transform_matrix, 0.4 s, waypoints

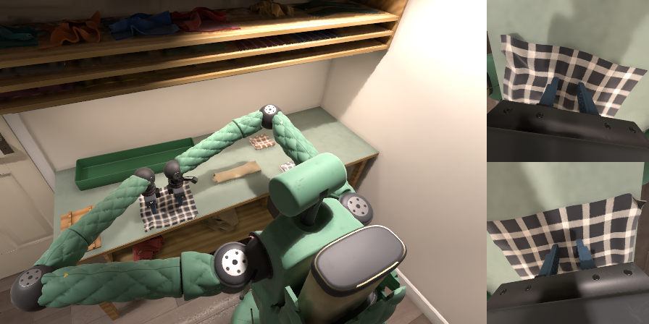R 598 287 13, 0 0 -100, -100 6 0, 33. L 604 412 13, 0 0 -100, 100 -5 0, 36. Base. Camera -263 420 1045, 64 -36 -68, -45 -89 4
right matrix: -0.055 -0.998 0.000 0.598 -0.998 0.055 0.000 0.287 0.000 0.000 -1.000 0.013; gripper: 0.033
left matrix: 0.053 0.999 -0.002 0.604 0.999 -0.053 0.000 0.412 0.000 -0.002 -1.000 0.013; gripper: 0.036
base: 0.000 0.000 0.000

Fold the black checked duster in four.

right matrix: -0.055 -0.998 -0.002 0.598 -0.998 0.055 -0.001 0.287 0.001 0.002 -1.000 0.012; gripper: 0.026
left matrix: 0.053 0.999 -0.003 0.604 0.999 -0.053 0.003 0.413 0.003 -0.003 -1.000 0.013; gripper: 0.026
